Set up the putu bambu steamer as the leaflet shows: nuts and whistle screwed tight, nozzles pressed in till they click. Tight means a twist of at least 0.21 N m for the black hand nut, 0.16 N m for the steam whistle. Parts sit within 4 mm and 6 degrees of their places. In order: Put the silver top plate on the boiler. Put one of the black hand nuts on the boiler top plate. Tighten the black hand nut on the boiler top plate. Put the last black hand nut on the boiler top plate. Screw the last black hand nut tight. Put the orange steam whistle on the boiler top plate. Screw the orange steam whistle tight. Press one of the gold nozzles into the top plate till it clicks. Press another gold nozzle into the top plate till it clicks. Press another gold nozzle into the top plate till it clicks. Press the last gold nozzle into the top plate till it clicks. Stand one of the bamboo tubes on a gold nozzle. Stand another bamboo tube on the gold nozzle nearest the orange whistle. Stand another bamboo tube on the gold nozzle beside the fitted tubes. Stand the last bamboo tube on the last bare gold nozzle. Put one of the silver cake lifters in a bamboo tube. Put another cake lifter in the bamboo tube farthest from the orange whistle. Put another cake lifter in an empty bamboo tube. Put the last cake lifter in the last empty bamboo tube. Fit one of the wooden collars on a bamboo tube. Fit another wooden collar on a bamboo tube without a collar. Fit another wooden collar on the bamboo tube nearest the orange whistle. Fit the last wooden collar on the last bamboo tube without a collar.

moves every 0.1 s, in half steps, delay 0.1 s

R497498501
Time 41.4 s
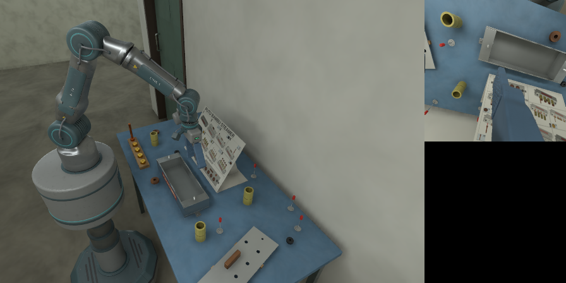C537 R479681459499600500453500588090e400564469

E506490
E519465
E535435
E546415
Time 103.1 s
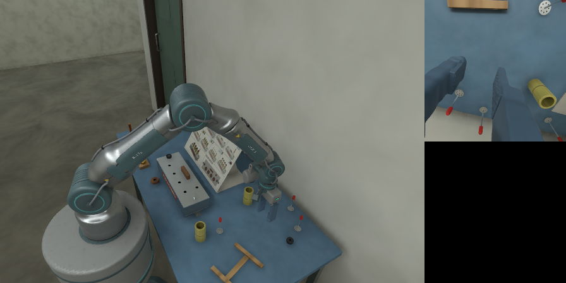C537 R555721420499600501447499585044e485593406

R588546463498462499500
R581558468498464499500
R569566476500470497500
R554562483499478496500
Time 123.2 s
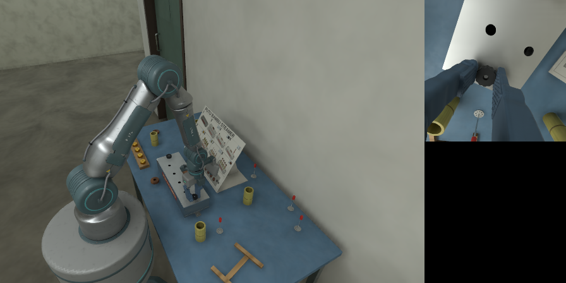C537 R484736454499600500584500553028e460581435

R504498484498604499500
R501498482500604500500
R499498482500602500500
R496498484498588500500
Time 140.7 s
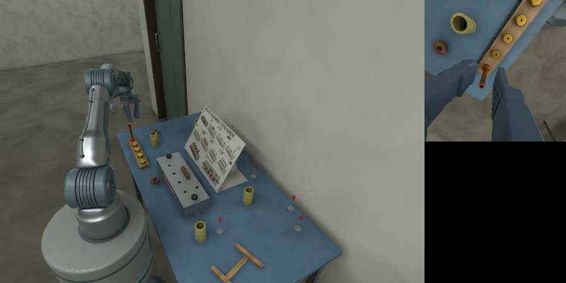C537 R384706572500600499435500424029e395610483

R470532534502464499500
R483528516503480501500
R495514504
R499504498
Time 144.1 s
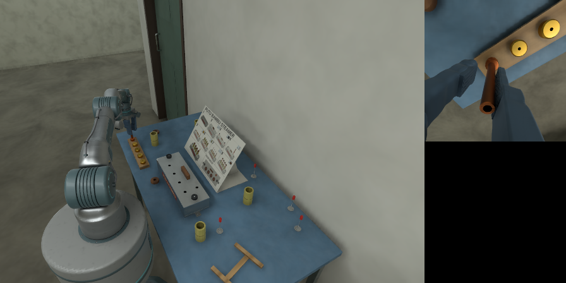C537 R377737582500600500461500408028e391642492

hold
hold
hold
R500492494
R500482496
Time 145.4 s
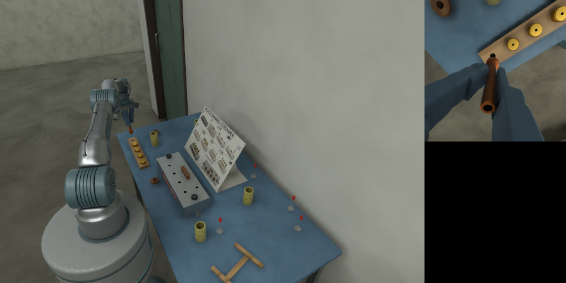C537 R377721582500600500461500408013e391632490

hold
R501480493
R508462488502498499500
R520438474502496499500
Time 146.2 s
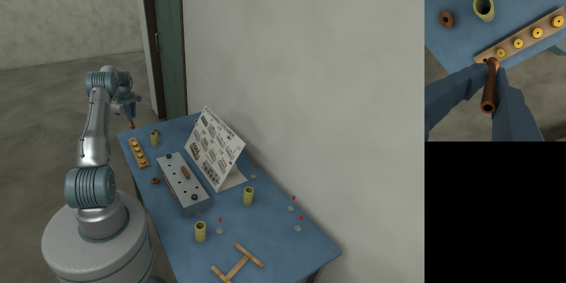C537 R386706572500600501468501405013e395611483

R573488418497484499500
R576496416499482498500
R574496417500482498500
R574496417498482498500
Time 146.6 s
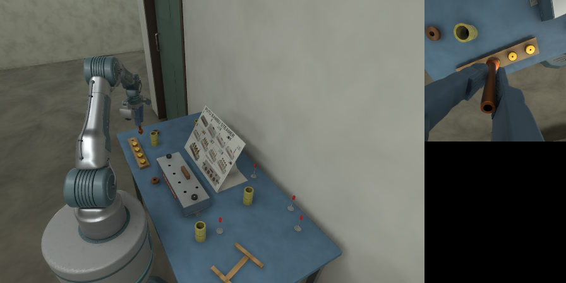C537 R402704555500600501481501402013e403593473

R575496418498482498500
R575496417498482498500
R574496418500484498500
R574496418500484500500
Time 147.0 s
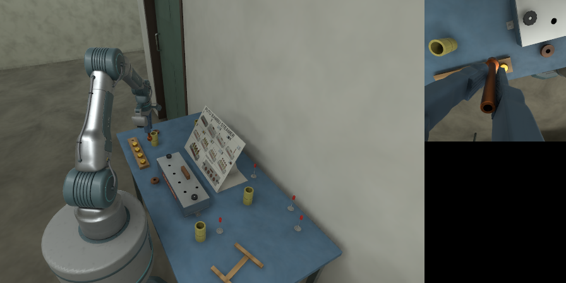C537 R418704538500600500494500400013e411582463

R574496417498482500500
R575496417498482498500
R574498418500482498500
R575498418500482498500
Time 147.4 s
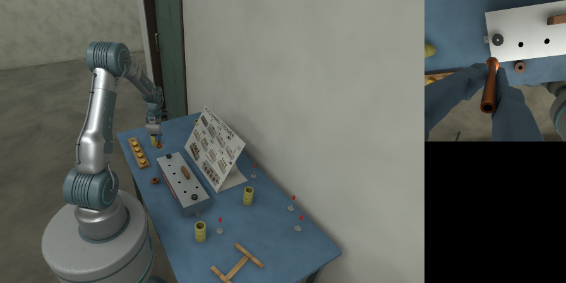C537 R435704520500600500507501400013e418575453

R576496417498484498500
R575496417498484498500
R573496418498482498500
R574496418498482498500
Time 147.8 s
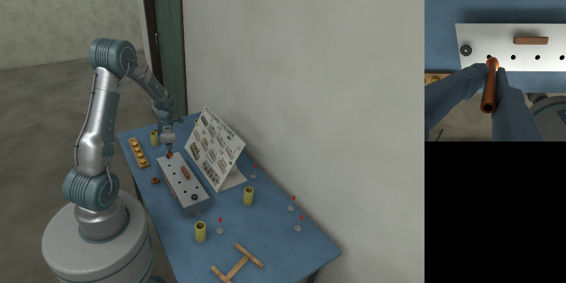C537 R451704503500600501520501402013e426570444

R574496418498482500500
R576500416498484499500
R577504418499484498500
R573516419499482497500
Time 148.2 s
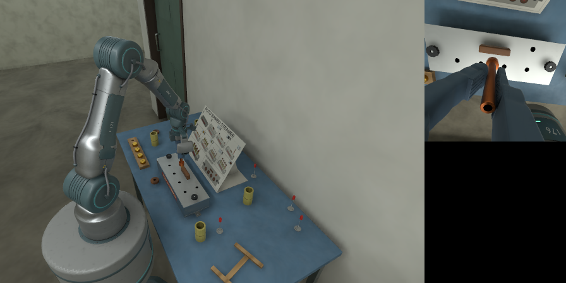C537 R467704486499600500533500406013e433567435

R569528423499484497500
R560540434499486497500
R549546449499490497500
R531536468498494499500
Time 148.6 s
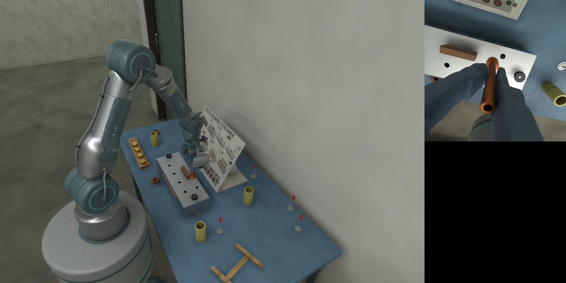C537 R481712471500600500544500410013e442568431

R515522483500496500500
R504508493
hold
hold
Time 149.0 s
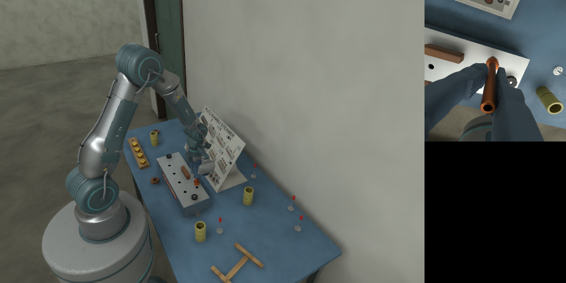C537 R484716468500600500546500411013e447571432

hold
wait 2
R500498500
hold
R498498499
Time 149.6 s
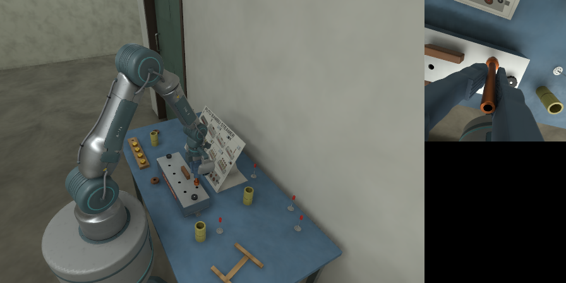C537 R484716468500600500546500411013e447571432

hold
hold
R499500497
R499502497
R499506497
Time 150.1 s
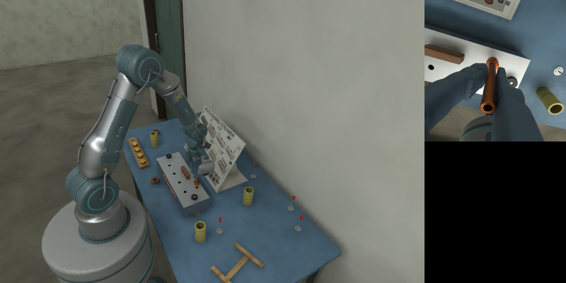C537 R484717468500600500546500411013e447571432

R499510497
R499508497
R497506496
R497504496
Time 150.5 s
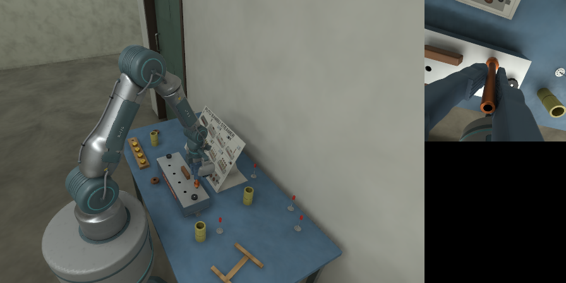C537 R484719468500600500546500411013e448573433

R499504497
R500506500
R500506500
hold
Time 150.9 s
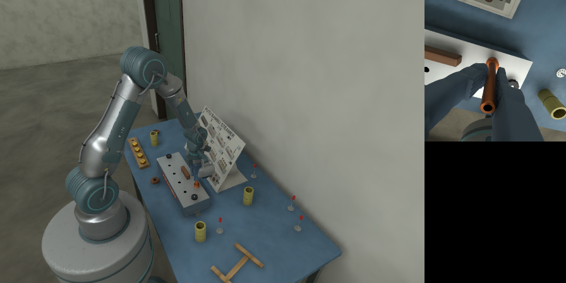C537 R484721468500600500546500411013e449573434

hold
hold
R497498496
hold
R499500497
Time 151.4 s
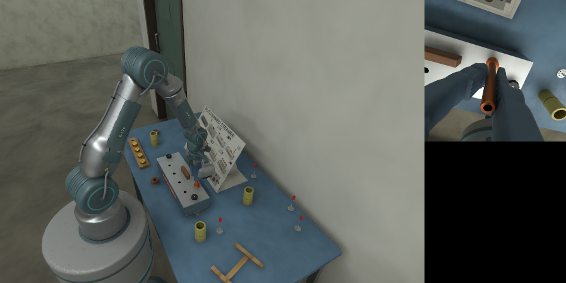C537 R484721468500600500546500411013e450574435

R499502497
R499504497
R496504498500504500500
R496504498500528500500
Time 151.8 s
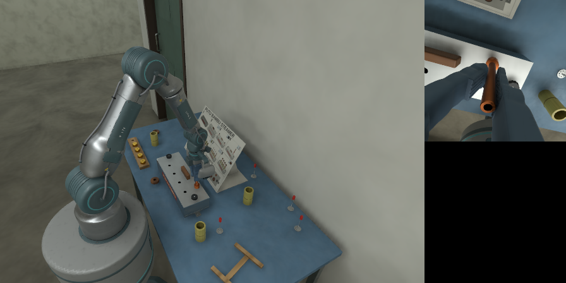C537 R484722468500600500546500411013e450574435

R495504497500558500500
R493504497500584500500
R492504498500600500500
R492504499500608500500
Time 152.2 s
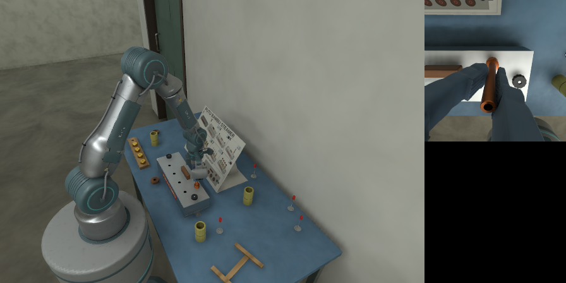C537 R483722468500600500510500400013e450574435

R494504501500608502500
R494504502501608502500
R494504501501610502500
R496504501501610502500
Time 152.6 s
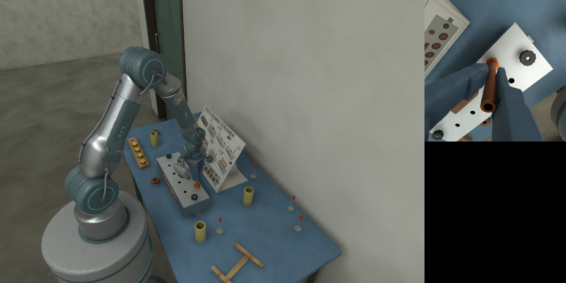C537 R482722468501600499436500423013e449574436

R496504502502608501500
R499504502502608501500
R499504502504608501500
R500504502504608500500
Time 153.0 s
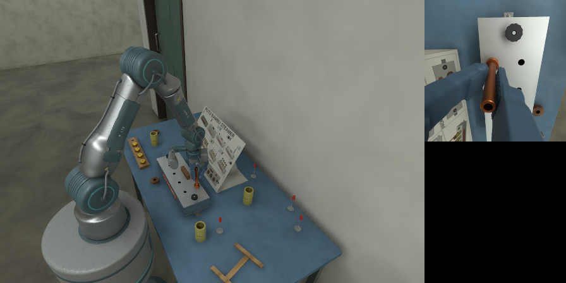C537 R482722469500600499400500493013e449574436

R500504500502610500500
R502504499500610500500
R503504501501608502500
R501502499501608501500
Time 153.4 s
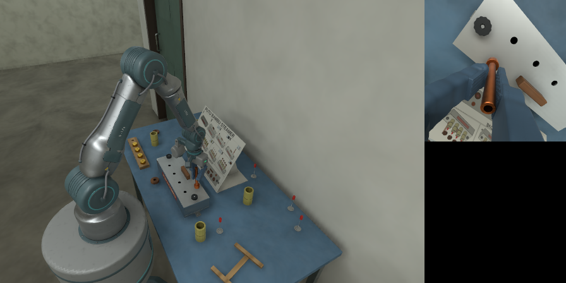C537 R482722470500600500426500567012e449575436

R504502498500610500500
R504502497502610501500
R503502495502608500500
R502502494502608500500
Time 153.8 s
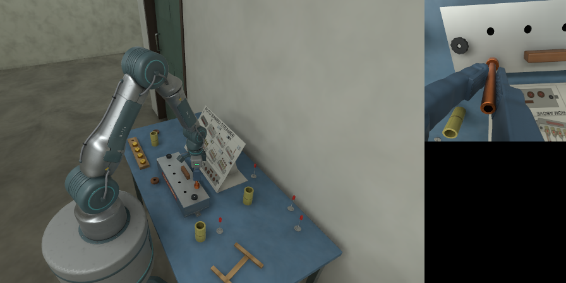C537 R483722471500600500497500600012e450575437

R503502493502608500500
R502502493502610499500
R500502493502610499500
R500504492501608499500
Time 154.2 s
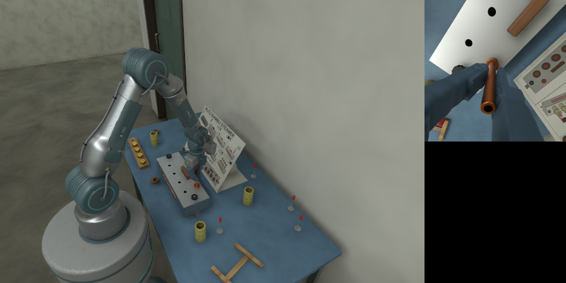C537 R484722470500600499569500572012e450575436

R498504492503608499500
R498502490503610499500
R496502491500606500500
R496502492500592500500
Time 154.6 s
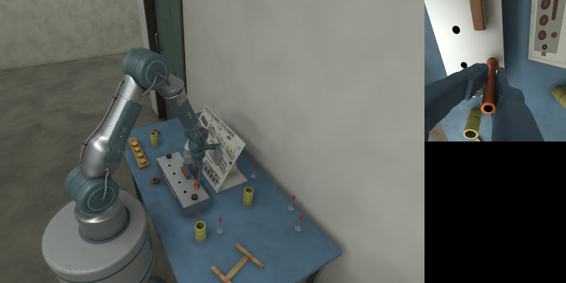C537 R485722469500600500600500500012e451575436

R495502493500574500500
R496502495500544500500
hold
R496502498500504500500
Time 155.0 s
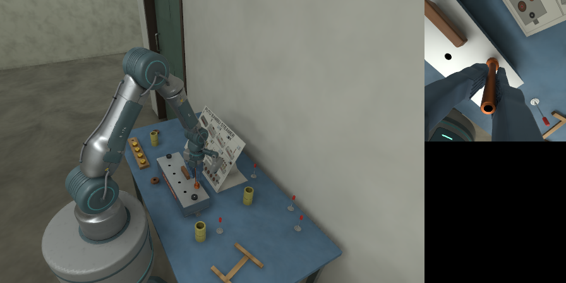C537 R485722469500600500586500449012e451575435

hold
hold
R496504498500500500511
hold
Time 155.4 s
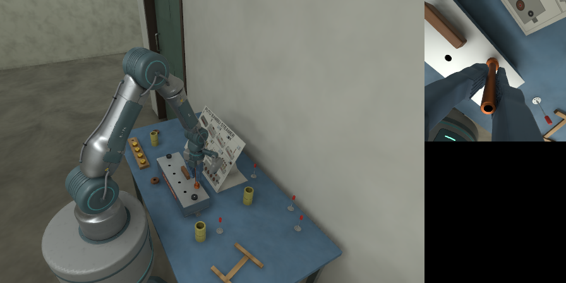C537 R485722469500600500585500448012e451575435

hold
hold
R496498498500496500500
R502498499500470500500
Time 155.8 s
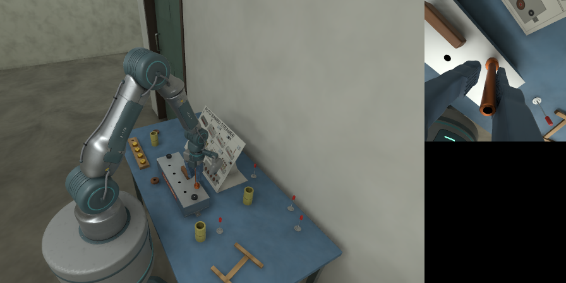C537 R485723468500600500585500448023e451575436

R506498499500440500500
R505496502502414499500
R502496506502398499500
R499496508500390498500
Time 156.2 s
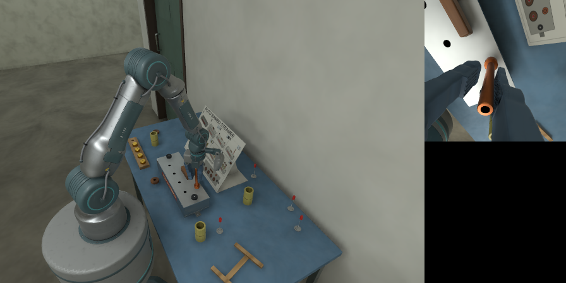C537 R486723469500600500599500485023e451575436

R498498508500388498500
R496498507500390500500
R493498505500390500500
R492496504500390500500
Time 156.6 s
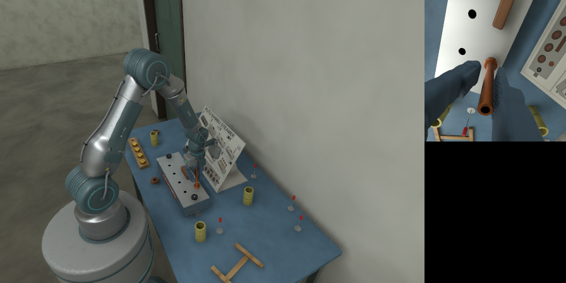C537 R485723471500600500578500562023e451576437

R490496503500390500500
R489498501500390500500
R489498499500388500500
R490496497500388500500
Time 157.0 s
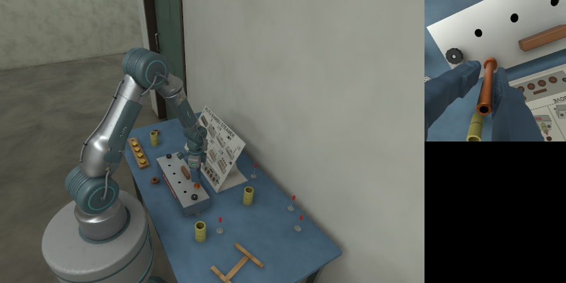C537 R483723472500600500507500600023e450575437

R491496495500390500500
R492498493500390500500
R492498490500390500500
R494496489500390500500
